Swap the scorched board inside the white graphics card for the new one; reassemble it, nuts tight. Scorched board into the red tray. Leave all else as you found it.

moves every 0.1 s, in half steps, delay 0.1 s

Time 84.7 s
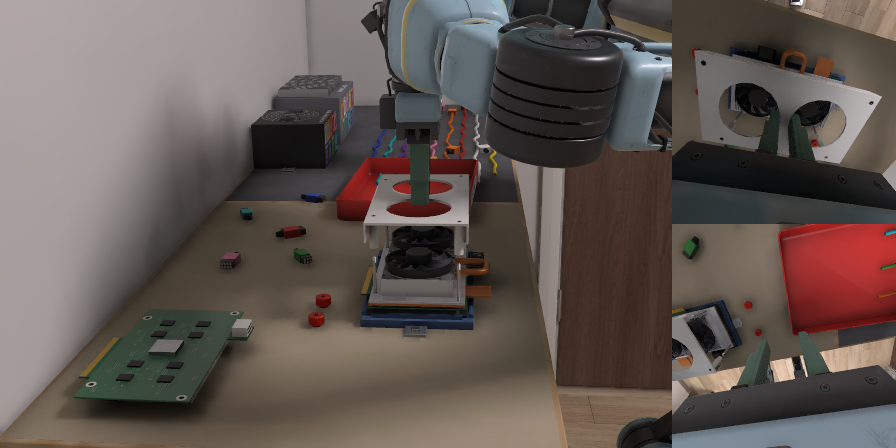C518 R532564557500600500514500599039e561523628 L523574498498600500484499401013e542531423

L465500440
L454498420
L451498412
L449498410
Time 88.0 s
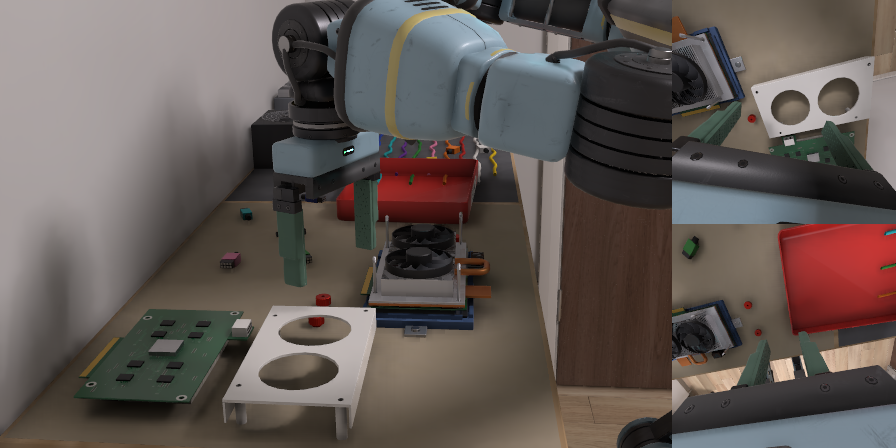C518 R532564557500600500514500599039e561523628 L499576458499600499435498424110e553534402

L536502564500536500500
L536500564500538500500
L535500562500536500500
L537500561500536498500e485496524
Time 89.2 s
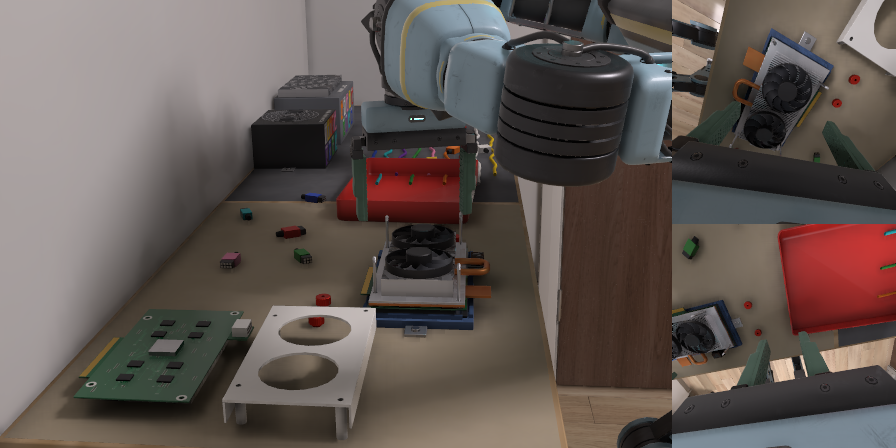C518 R532564557500600500514500599039e561523628 L522578496498600500400498500110e543534421

L508520515502534500500
L503514506500520500500
hold
hold
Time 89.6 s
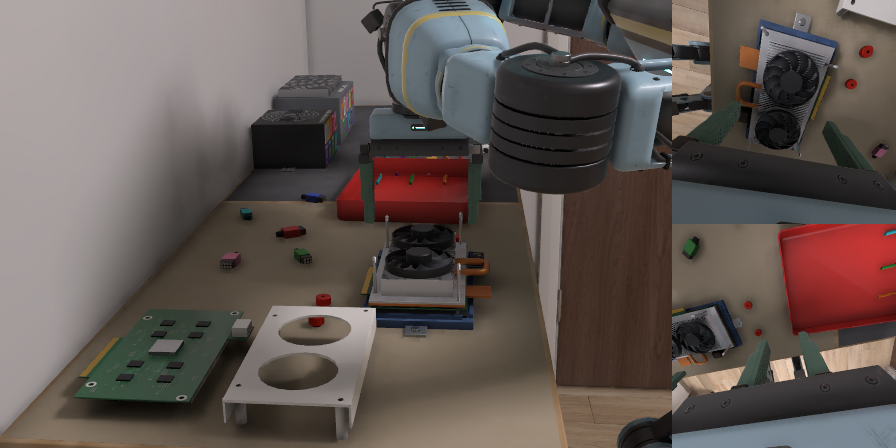C518 R532564557500600500514500599039e561523628 L523580498498600500401498516110e542536422

hold
L500522500e500504500
L500542500e500514500
L500554500e501524496
L500556500
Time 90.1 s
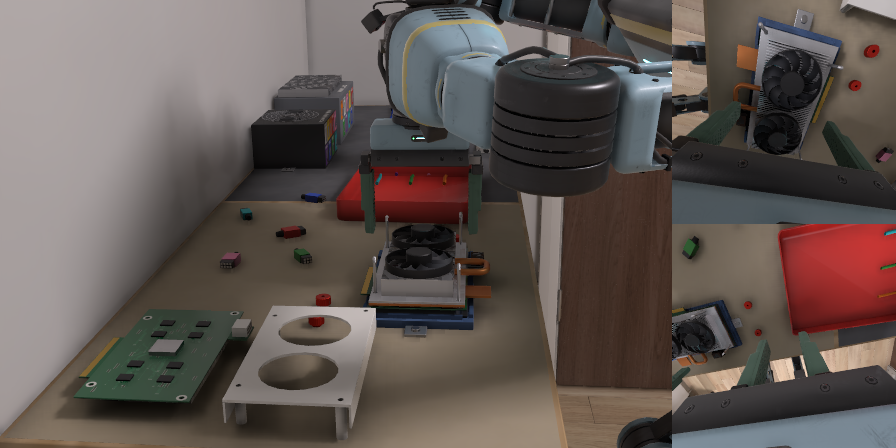C518 R532564557500600500514500599039e561523628 L523585498498600500401499516110e542538422

L500550500
L500538500
L500524500
L500514500
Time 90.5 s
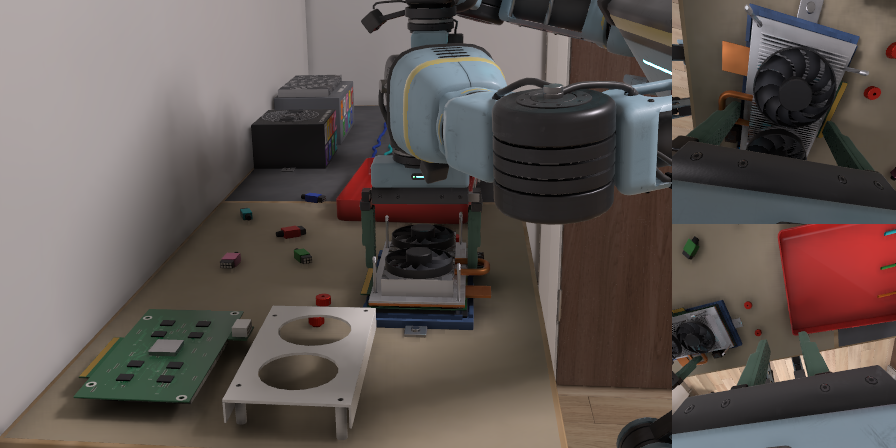C518 R532564557500600500514500599039e561523628 L523596498499600500401499516110e543544422

hold
hold
L500500500500500500484
hold
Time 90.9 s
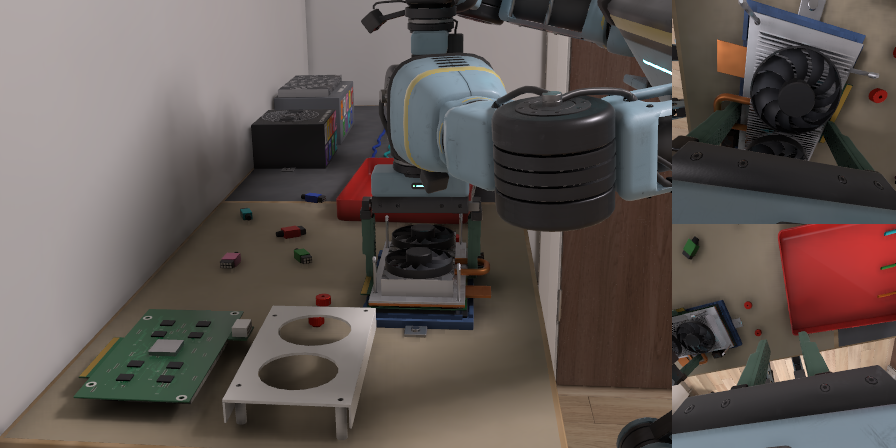C518 R532564557500600500514500599039e561523628 L523597498499600500401498516110e543544422

hold
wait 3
L500492500
L500484500
L500462500
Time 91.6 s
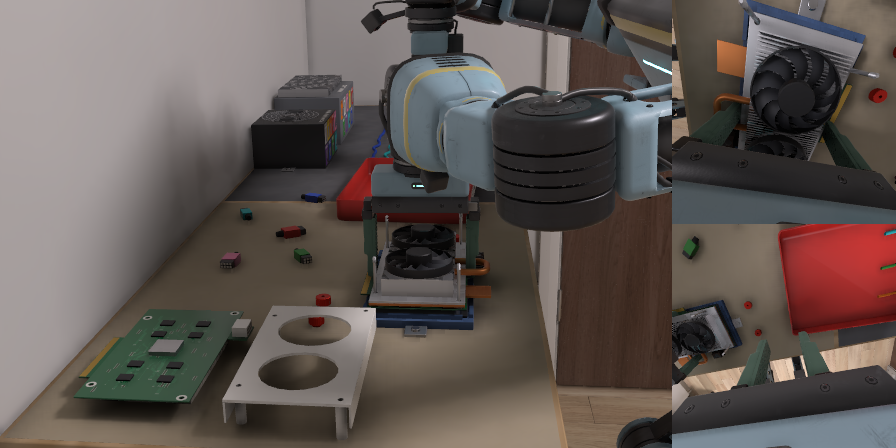C518 R532564557500600500514500599039e561523628 L523597498499600500401499516106e543544422

L500442502
L500428502
L498430500
L500456500
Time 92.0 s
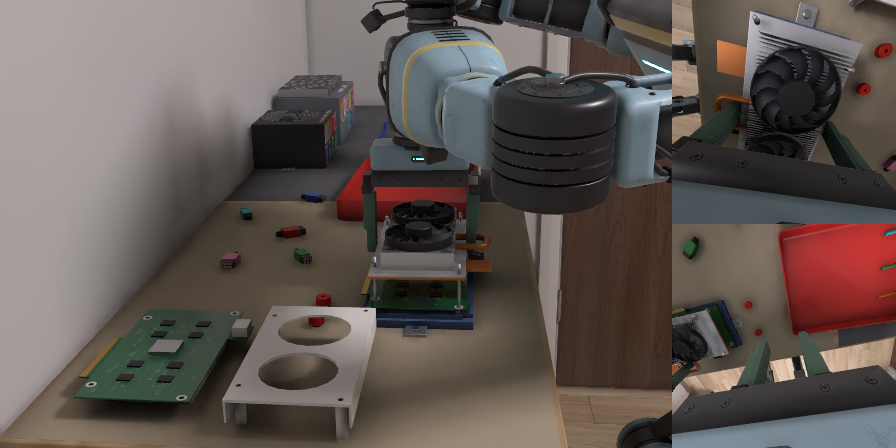C518 R532564557500600500514500599039e561523628 L523587498499600500401499516106e542539422

hold
hold
L500494500
L499494496
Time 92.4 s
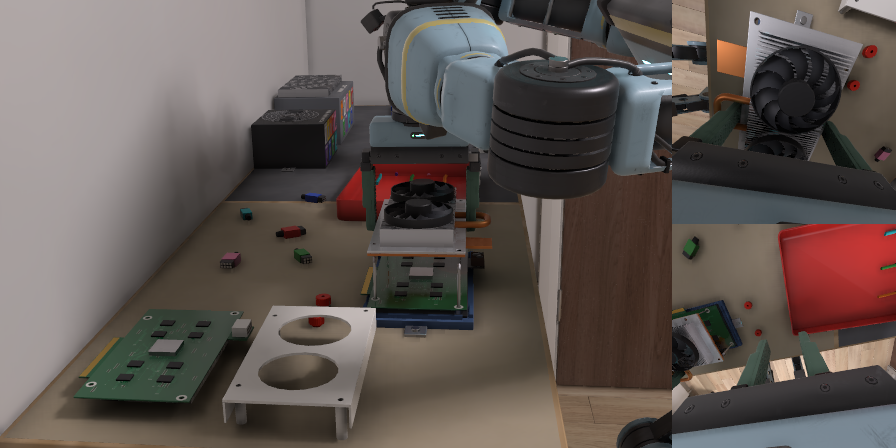C518 R532564557500600500514500599039e561523628 L523583498499600500401499516106e542537422

L501492467e512494470
L503492437e524494442
L501494413e535498424
R501500496 L504494402e544500417
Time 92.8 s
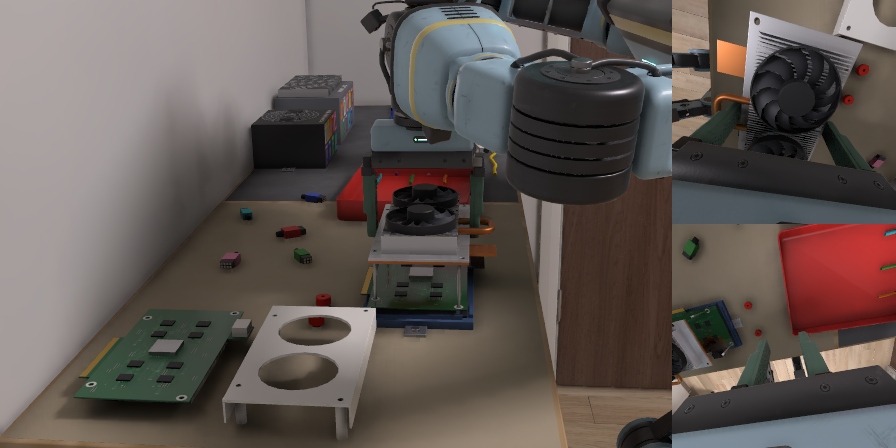C518 R532564557500600500514500599039e561523628 L523582486498600500401498516106e547537412

R505506479 L503492398e551498418
R508512458 L503494398e555502421
R509516440 L503494398e557498431
R512520432 L503494398e561494434
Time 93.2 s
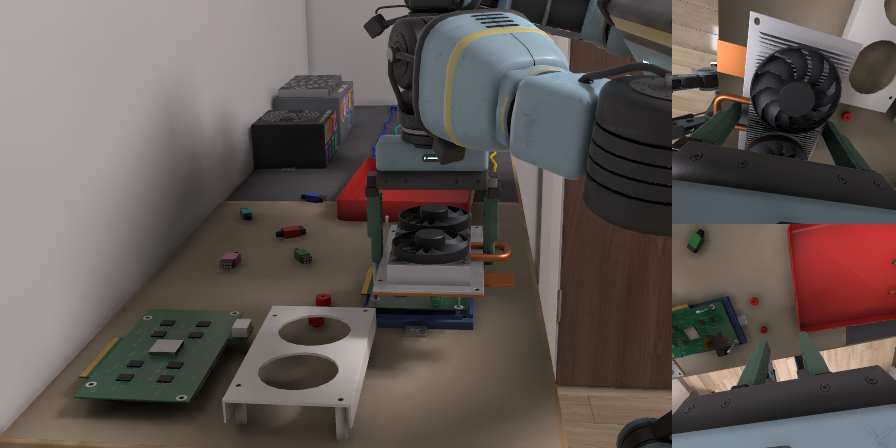C518 R533566548500600500514500599039e556523622 L523582463498600500401498516106e559537394

R514520427 L504492400
R514522427 L504498402
R514522427 L503514407
R514520427e474496435 L502534419
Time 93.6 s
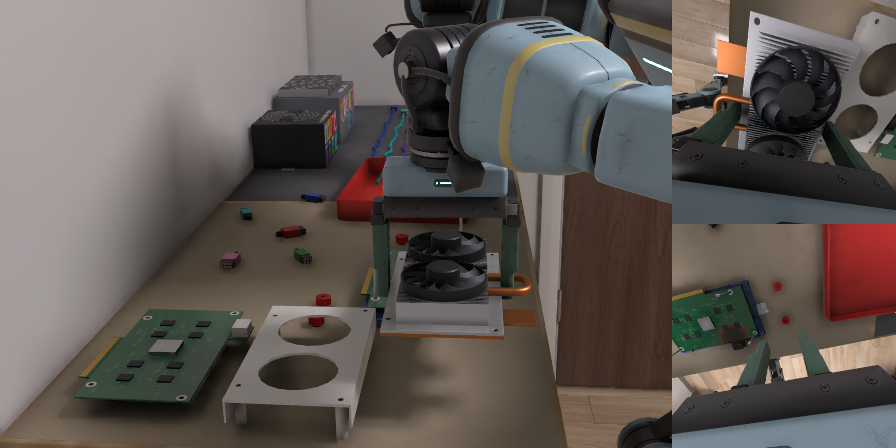C518 R536570534500600500514500599039e551523612 L523583444498600500401499516106e570537384

R514520427e476498433 L503556449e533516479
R516520427e478504432 L501568480e515516492
R514520429 L499560496e504516499
R513524433 L502546500e502514500
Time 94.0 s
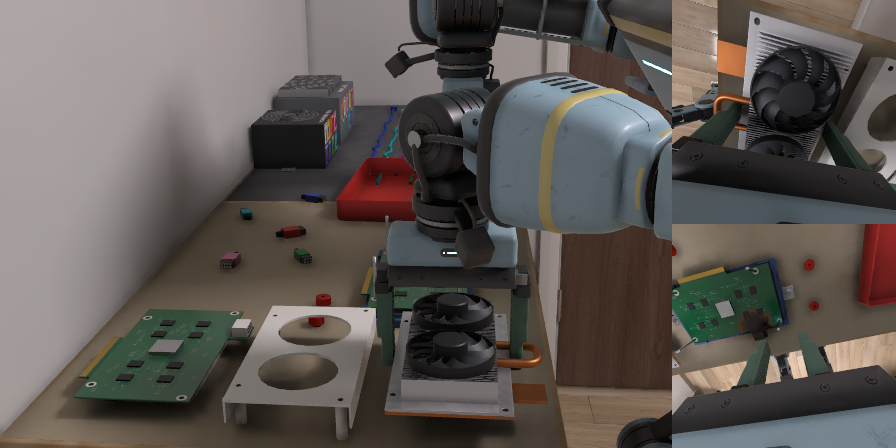C518 R539575518500600500514500599039e545523597 L523597435499600500401499516106e578541378

R512526442 L500522502e500506500
R509530454 L500508502e500504500
R504530473 L500498502
R502528488 L500502502500500500510
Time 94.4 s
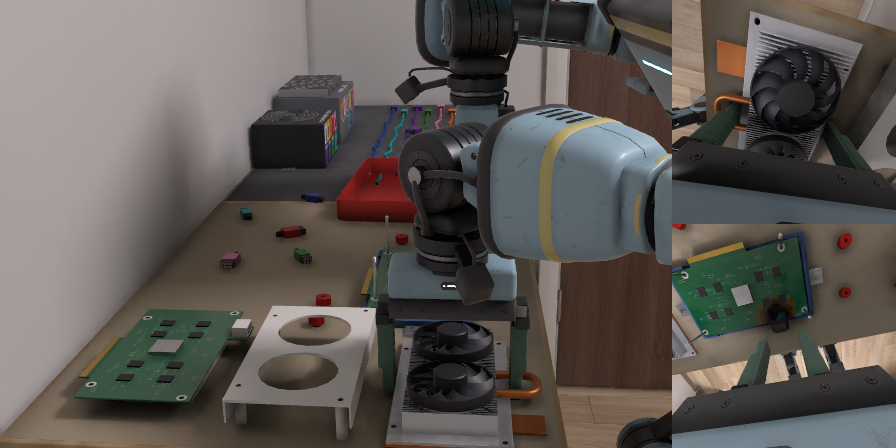C518 R541582506500600500515500599039e542527583 L523602435499600500401499516106e578544379

R501518496
L502502500
hold
hold
hold
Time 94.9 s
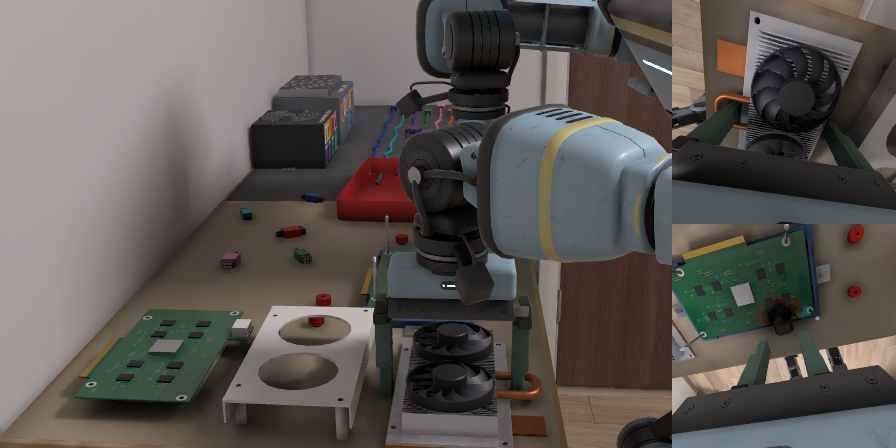C518 R541584505500600500514500599039e542528583 L523602435499600500401499516110e578544379

R500526500 L502490500
R500552498 L502476500
R502556498 L498452500
R500548500 L498436500500498500460
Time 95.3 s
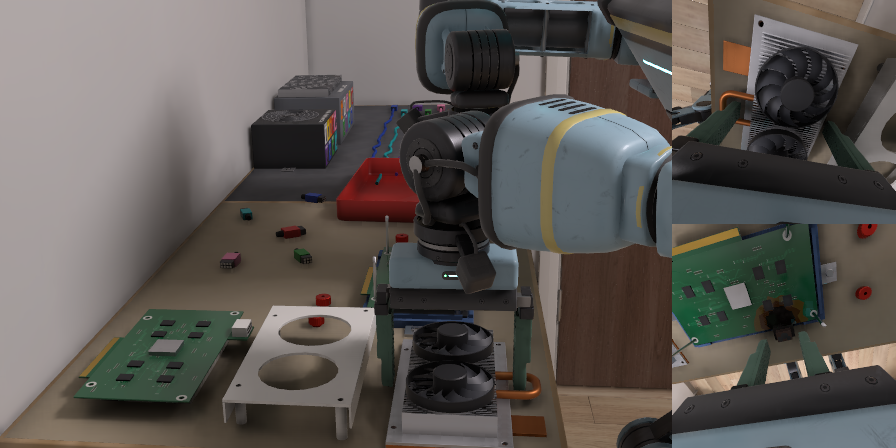C518 R541591505500600500514500599039e542531583 L524599435499600500401499516110e579543378

R500532500 L500440500500484500460
R500516500500500500470 L498452500500470500460
R500506500 L489456506500464500460e483480511
L475454512500462500461e474480516
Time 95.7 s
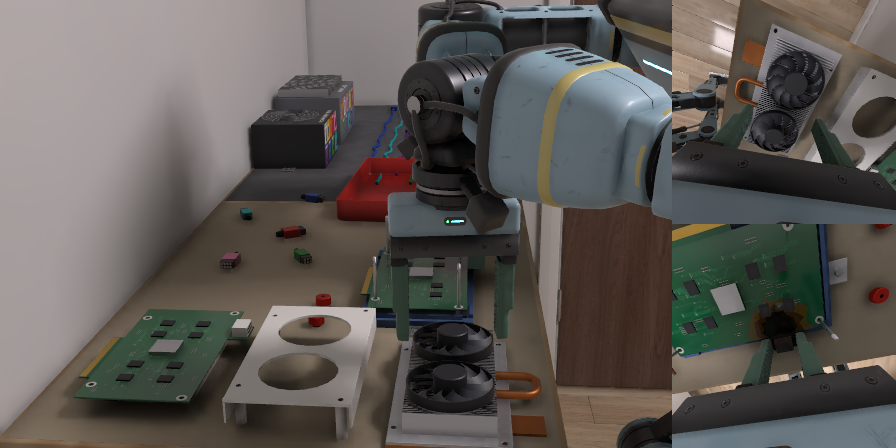C518 R541597505500600500514500599025e542536582 L523586435499600500400499501071e578540379

L460466520500462500500e461486526
L449482526500462500500
L444494528500464500500
R500498500 L442498529500464500500
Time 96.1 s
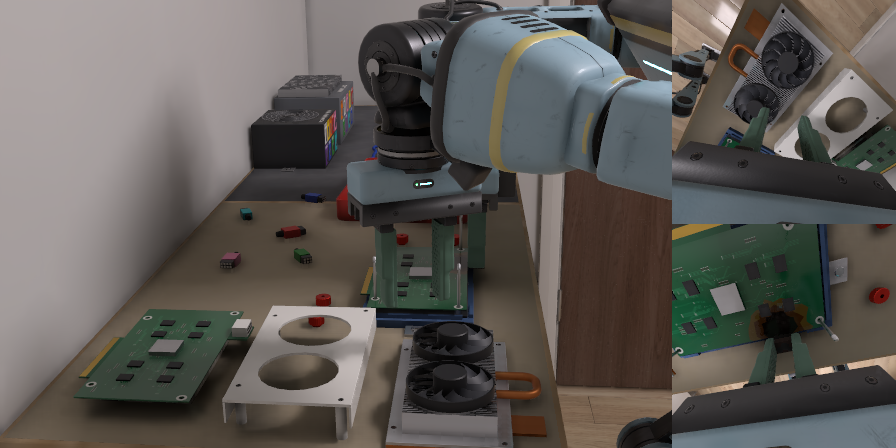C518 R541597505500600500514500599021e542536582 L512580440499600499405499468039e568537386

R500492500 L442500529500462500500
R500484500 L442500529500462500500
R500464500 L444500528500464500500
R500448500 L444500528500464502500
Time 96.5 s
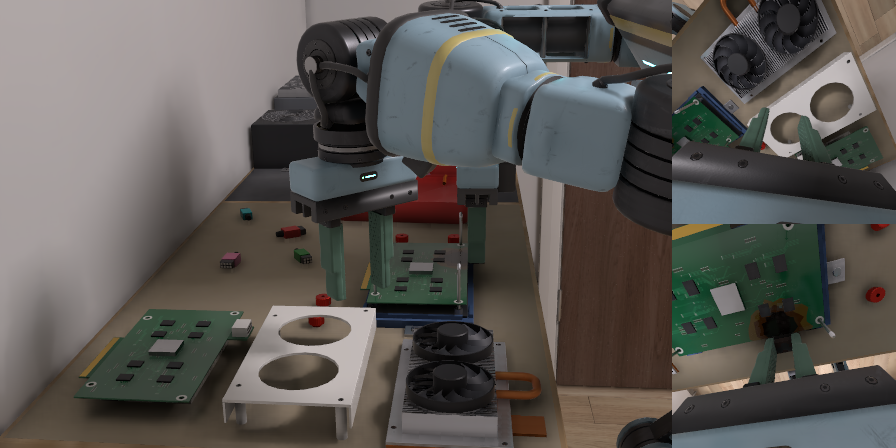C518 R541595505501600500514500599021e542535582 L501580446500600499416499446039e560537393

R500436500 L443500526500462502500e464490546
R500438500 L443500526500462502500
R500460500 L444500528498464500500
L444502528498464500500
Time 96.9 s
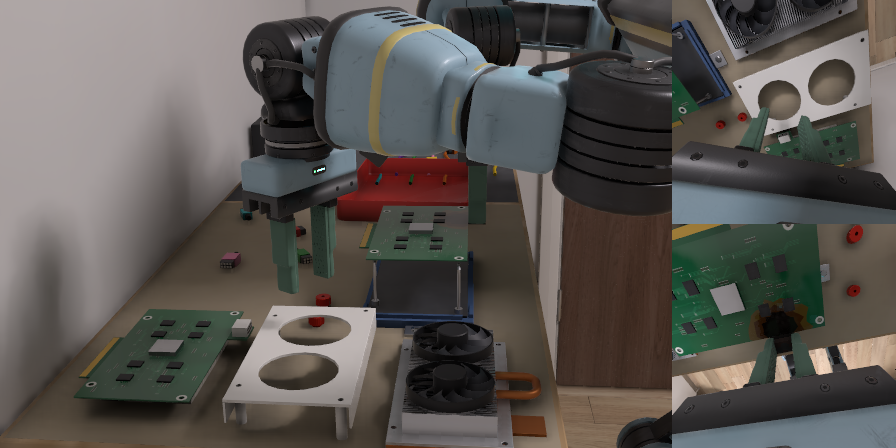C518 R541582505500600500514500599021e542528583 L487580453499600499438499422039e549535407

R498498498 L445500526500464502500
L449500524500464502500
L456502520500462500500
L464506519500462500500
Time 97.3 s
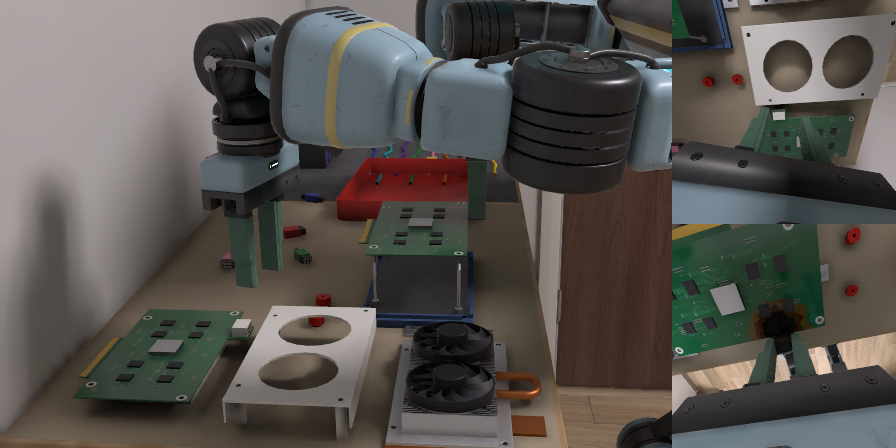C518 R541582505501600500514500599021e542528582 L476580459500600499462499407039e543535420

L476512514500464502500
L487516506500466502500
L494512501500478500500
hold
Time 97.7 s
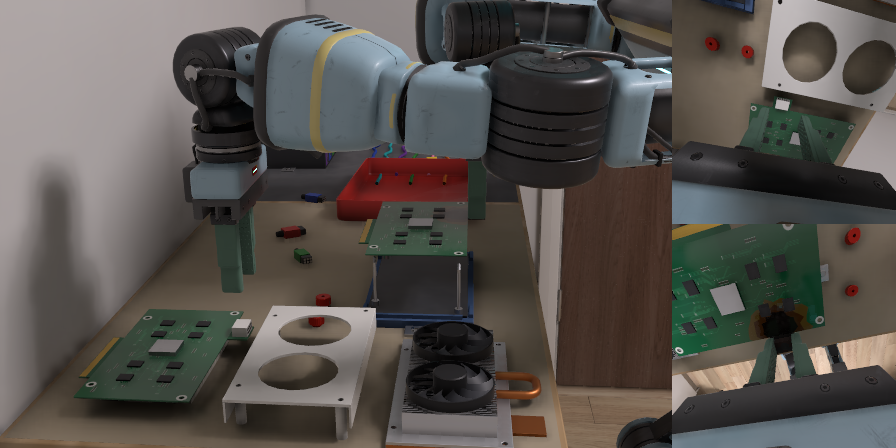C518 R541582505500600500514500599021e542528583 L472583461499600499485499401039e541536425

hold
hold
R501498534500502500500 L498526502
R502498572500504500500 L497554505500502502500e498520500
R504498594500506500500 L497560507
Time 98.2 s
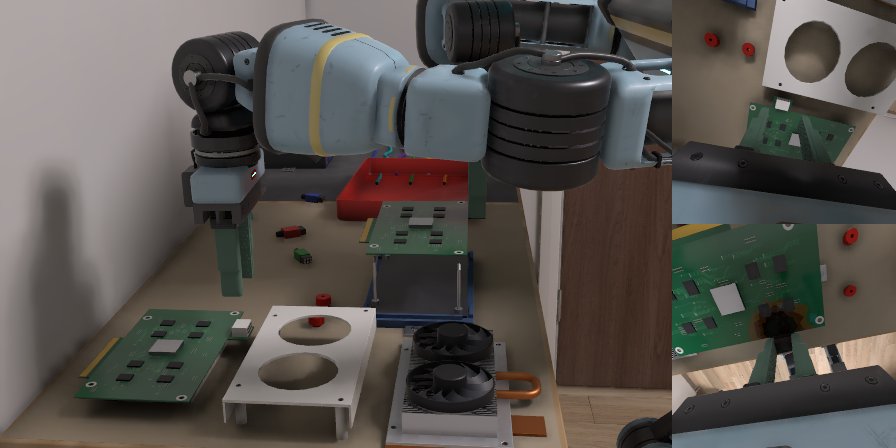C518 R541582510500600500515500599021e543528590 L472587461499600499485499401039e541538425

R505496602500506500500e526492597 L498550502498502500500
R505496606500504500500 L500534500
R505498606500504500500 L500516500500502500470
R507500606500504500500
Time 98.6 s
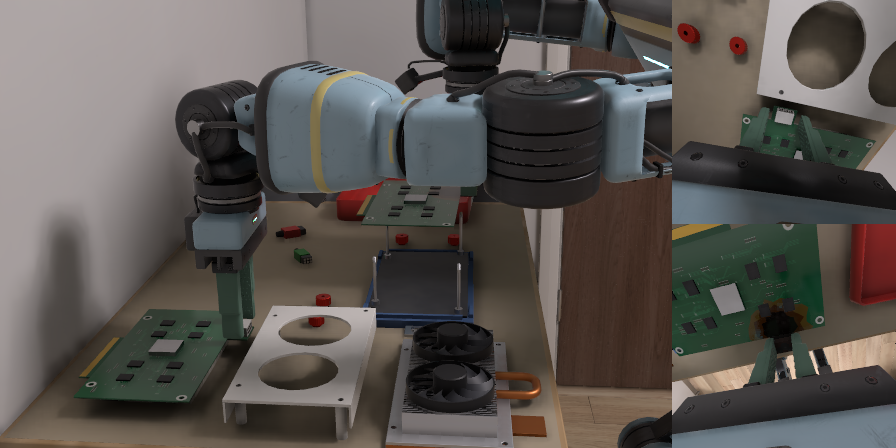C518 R542581533500600499519501598021e551528613 L472596462499600499484499401039e541541426

R505498604500504500500
R505500606502506500500
R505502606502506500500
R505500606500504502500e578504580
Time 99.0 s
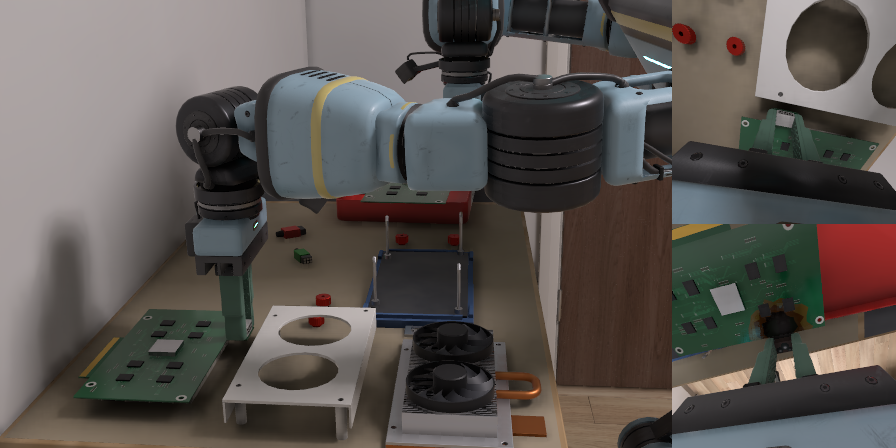C518 R543581556501600500523500597021e565530634 L472597462499600499483499401021e541541426

R503500607500504502500e586504576 L500498502
R505500606500506500500e588506566 L500492500
R505502604 L500480500
R504504598502504500500 L500464500
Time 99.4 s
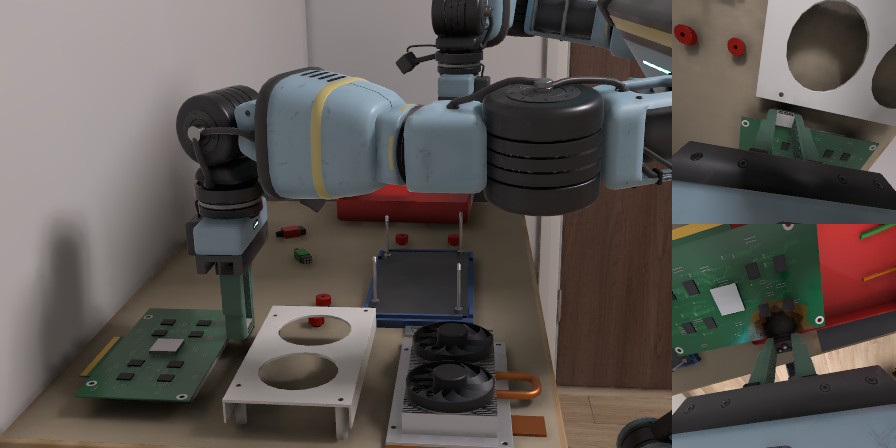C518 R544581580500600499527501596021e585532649 L472596462499600499483499401021e541541426

R505502590502506500500 L500454500
R502502572500506502500 L500468500
R502502552500504502500
R502500528
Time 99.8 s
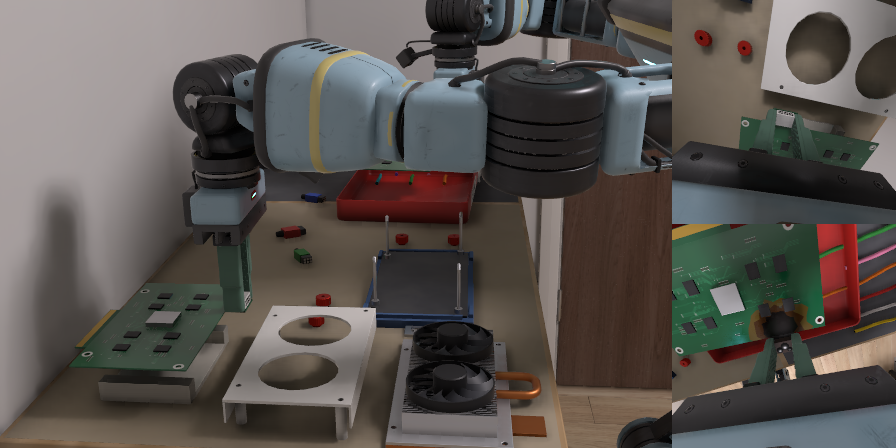C518 R545582598500600500530500595021e599534655 L472589462499600499483499401021e541538426

hold
hold
hold
R496524501500502500500 L525482517
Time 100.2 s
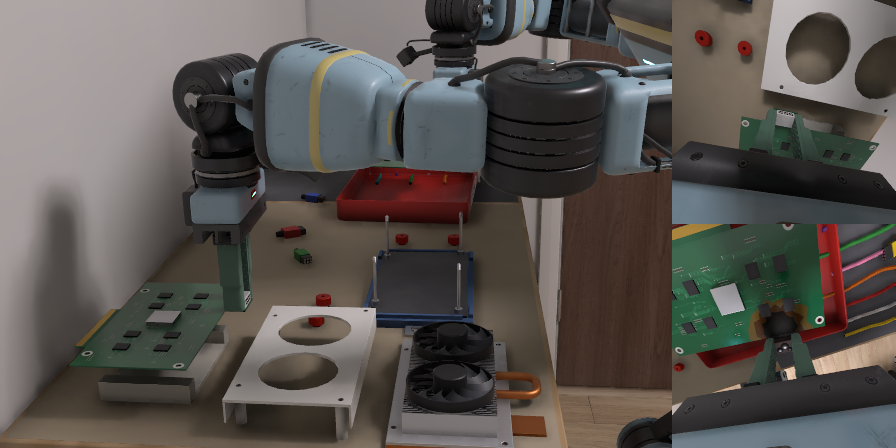C518 R546582600500600500530500595021e599534655 L472589462499600499483499401021e541538426

R494550501 L552466537
R496560501 L569456546
R496560501 L578456551e513484468
R498552500 L583460555e509482477
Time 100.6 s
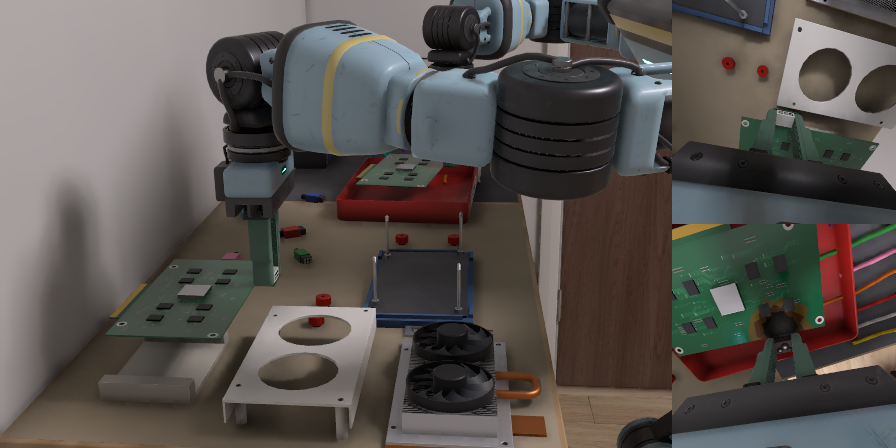C518 R545593600500600500531500595021e599537655 L484582470498600499483499401021e544536419

R500540500e498506500 L585468556e506488487
R500524500 L587482558e503496493
R498510500 L588488560e502496498
R502506500 L590498560e497502507
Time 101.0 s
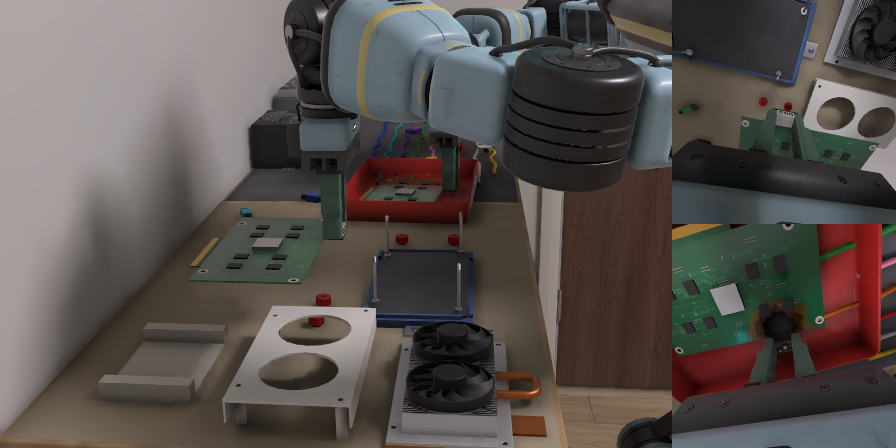C518 R544601600500600500531500595021e599539655 L503576482498600499483499401021e545534417

R500502500500500500518 L590498562e496500511
L590500562500500500500
L588500560
L588500560
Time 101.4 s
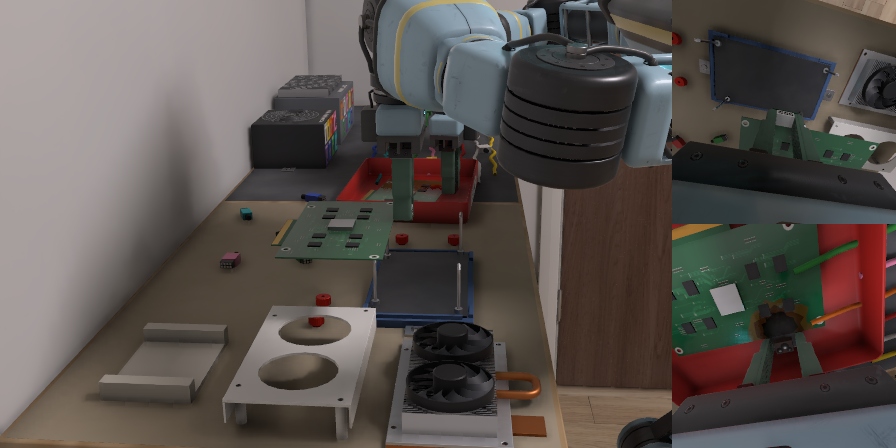C518 R544601600500600500531500595039e599539655 L523576495498600500484499401021e543534421

L585500558
L570514548
R500496500 L549526533
R500480500 L525530517
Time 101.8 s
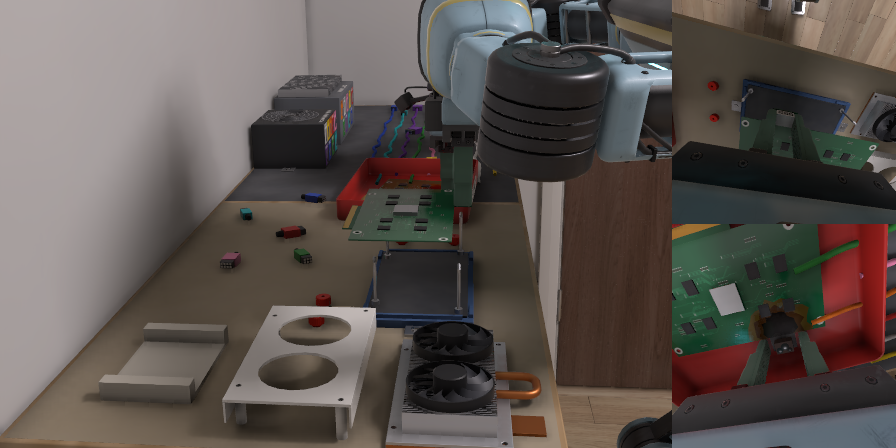C518 R544601600500600500531500595039e599538655 L540578506498600500484500401021e540536429

R500460500 L509524505e499508504
R502438500 L502514500e500500500
R502426500
R500450500 L498498500
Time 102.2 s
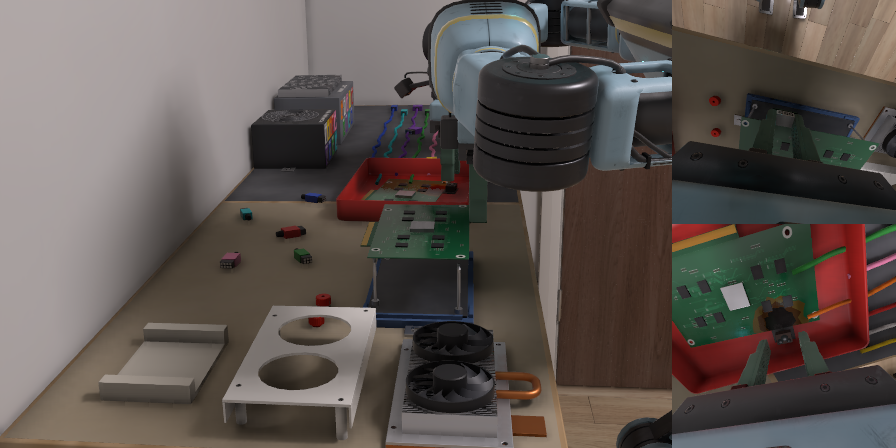C518 R544591600500600500531500595039e599536655 L542583507499600500483500401021e540537429

R500484500
hold
hold
L498502500
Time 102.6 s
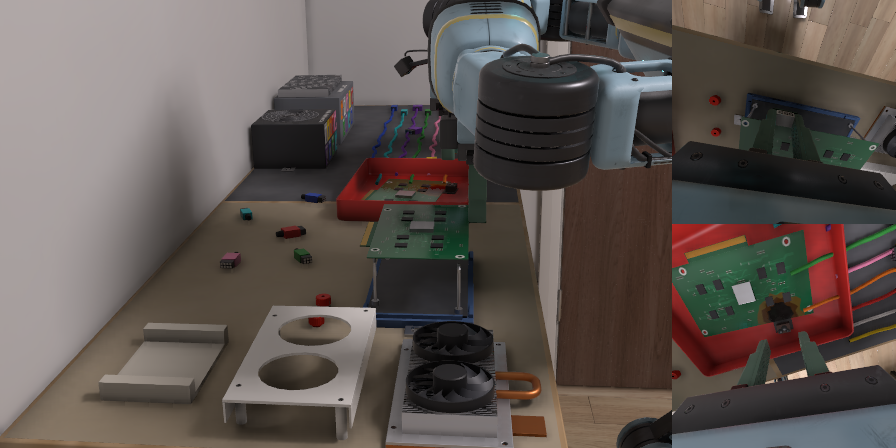C518 R544586600500600500531500595039e599535655 L542583507499600500483500401021e540537429

L498506502
L498510502
L500510500
L500510498
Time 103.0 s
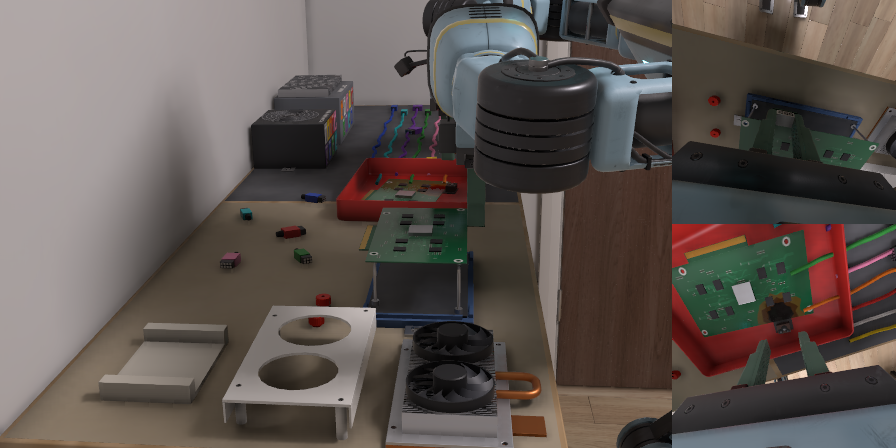C518 R544587600500600500531500595039e599535655 L541584507499600500483500401021e540538429

L500510500
L500506500
hold
hold
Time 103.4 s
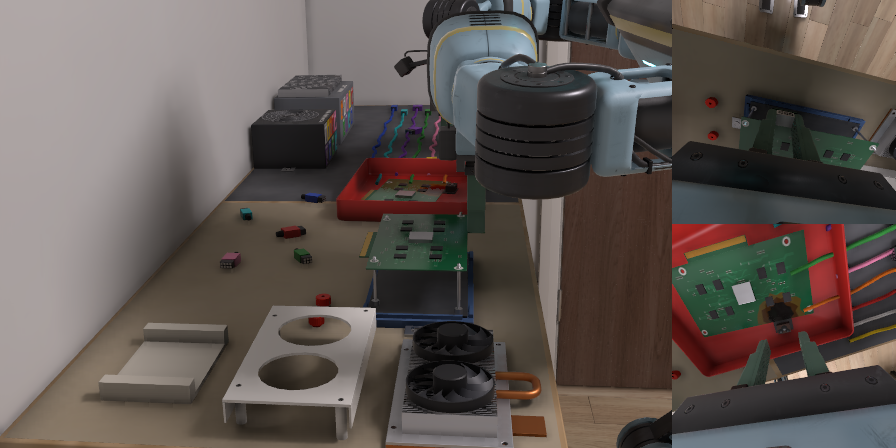C518 R544587600500600500531500595039e599535655 L541586507499600500483500401021e540539429

L500518500
L500538500
L500546500
L500542500
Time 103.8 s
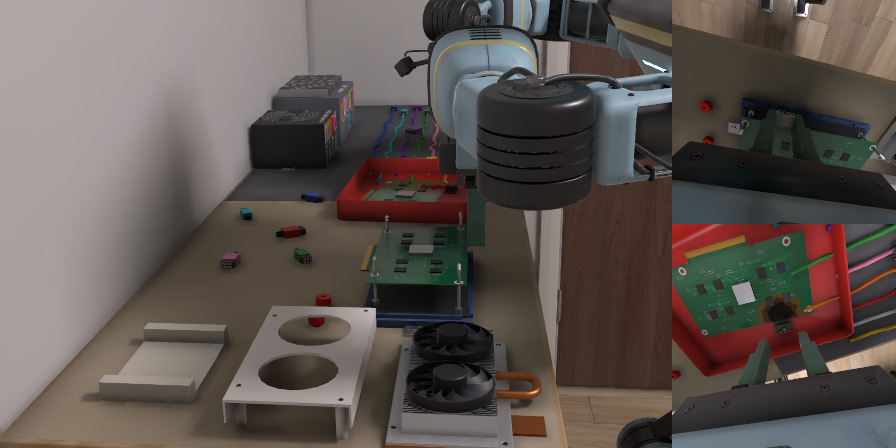C518 R544587600500600500531500595039e599535655 L541593507499600501483500401021e541543429

L500530500
L500518500
hold
L500504500500500500518
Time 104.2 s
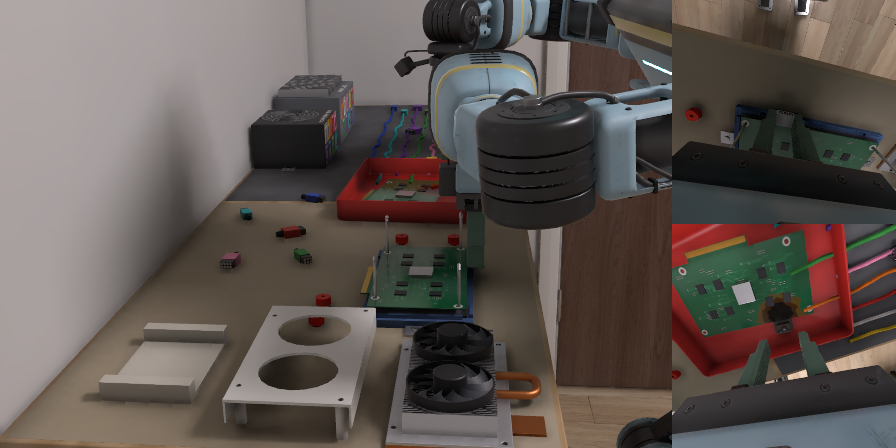C518 R545587600500600500531500595039e599535655 L541597507499600501483500401021e541546429

hold
hold
hold
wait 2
R500490498500498500494 L500488500
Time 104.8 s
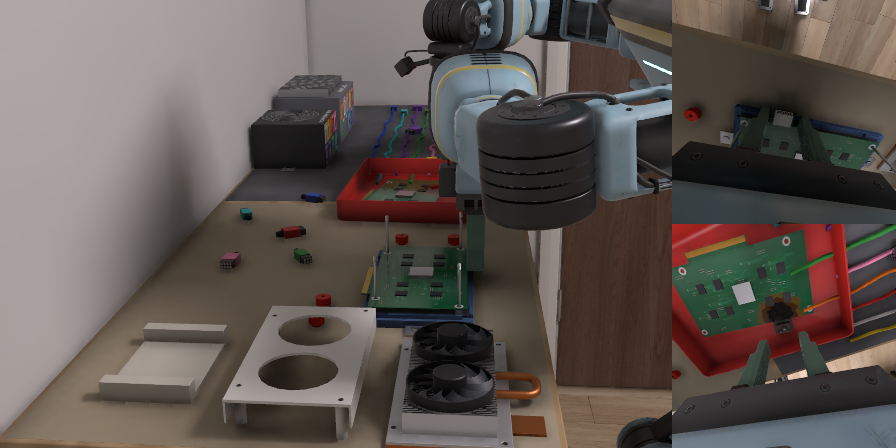C518 R545587600500600500531500595039e599535655 L541597507499600501483501401039e541546429

R497478496 L500472500
R497470494500498500500 L500448500
R496468488500496500500 L500432500500502500500e497456505
R495468480500496500500 L499438492500516500500
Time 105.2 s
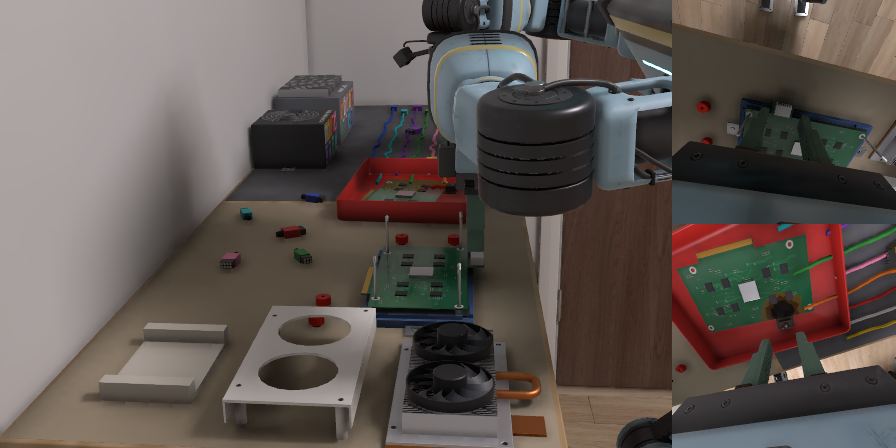C518 R544581599500600500529500596033e597534655 L541587507499600501483500401039e540540429

R492472473500496500500 L495452479500530500540
R489478465e466484487 L489470455500536500540
R488486461500496500500e461484481 L487484437500538500540
R488492459e463490481 L485494425500538500540
